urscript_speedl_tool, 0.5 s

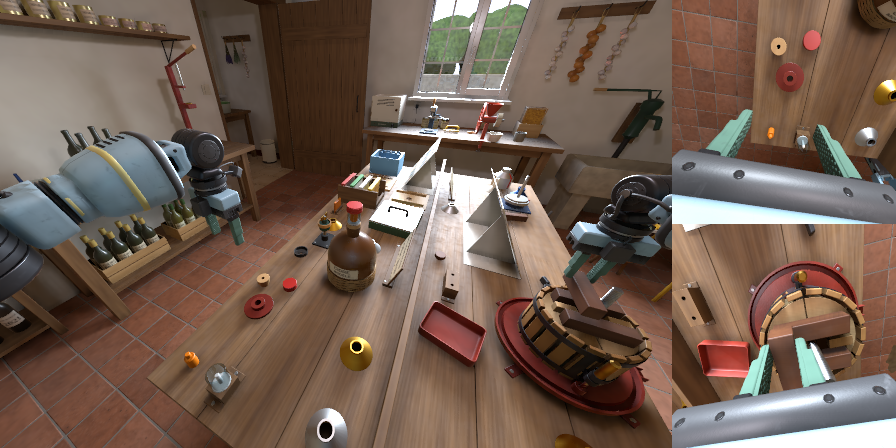R 573 394 366, 0 100 0, 91 0 -42, 29. L -271 335 445, -1 100 0, 87 0 -50, 76. Base. Camera 636, 0 56 83, 100 0 0

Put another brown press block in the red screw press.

speedl(in_tool([-0.001, 0.010, 0.013, 0.00, 0.00, 0.00]), a=5) # right
rq_move(255) # right
speedl(in_tool([0.000, 0.000, 0.000, 0.00, 0.00, 0.00]), a=5) # left
rq_move(78) # left
set_base([0.000, 0.000, 0.000])
